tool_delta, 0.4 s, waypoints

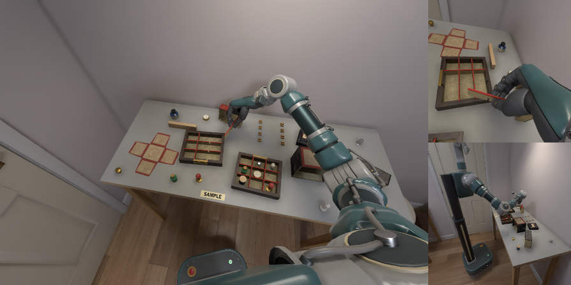R 74 550 460, -22 94 -26, -79 -2 62, 0, tips 15 40 125, 24 54 126, 6 55 125, -10 41 62, -22 39 56. Base. Camera 667, 0 83 56, 100 0 0

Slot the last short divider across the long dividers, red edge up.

R575542567521499448500t500505499i499497499m500498499r500500500l500500500
